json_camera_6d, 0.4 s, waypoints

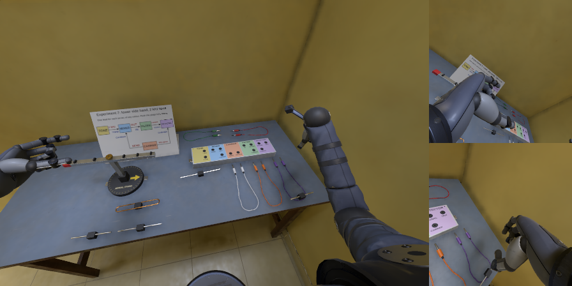R 393 6 689, 0 70 72, 80 -43 42, 25, tips 16 19 107, 16 74 107, 6 44 74, -10 41 66, -22 39 59. L -375 14 393, 80 -30 52, 59 56 -58, 59, tips 15 5 125, 15 -93 126, 6 -44 75, -10 -40 66, -22 -39 60. Base. Head -12 45. Camera 754, 0 -70 -71
{"right": {"position": [0.393, 0.006, 0.689], "rotation": [-0.602, -0.573, 0.556, 0.798, -0.428, 0.423], "gripper": 0.025, "thumb": [0.016, 0.019, 0.107], "index": [0.016, 0.074, 0.107], "middle": [0.006, 0.044, 0.074], "ring": [-0.010, 0.041, 0.066], "little": [-0.022, 0.039, 0.059]}, "left": {"position": [-0.375, 0.014, 0.393], "rotation": [0.116, -0.775, -0.621, 0.591, 0.557, -0.584], "gripper": 0.059, "thumb": [0.015, 0.005, 0.125], "index": [0.015, -0.093, 0.126], "middle": [0.006, -0.044, 0.075], "ring": [-0.010, -0.040, 0.066], "little": [-0.022, -0.039, 0.060]}, "base": [0.000, 0.000, 0.000], "head": [-0.208, 0.793]}

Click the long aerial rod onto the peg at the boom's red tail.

{"right": {"position": [0.394, 0.006, 0.690], "rotation": [-0.602, -0.574, 0.555, 0.799, -0.427, 0.424], "gripper": 0.025, "thumb": [0.016, 0.019, 0.106], "index": [0.017, 0.075, 0.107], "middle": [0.007, 0.044, 0.074], "ring": [-0.010, 0.041, 0.065], "little": [-0.021, 0.039, 0.059]}, "left": {"position": [-0.322, 0.038, 0.475], "rotation": [0.258, -0.782, -0.567, 0.535, 0.604, -0.590], "gripper": 0.033, "thumb": [0.015, -0.014, 0.124], "index": [0.015, -0.074, 0.125], "middle": [0.006, -0.043, 0.075], "ring": [-0.010, -0.040, 0.066], "little": [-0.021, -0.039, 0.060]}, "base": [0.000, 0.000, -0.001], "head": [-0.208, 0.793]}
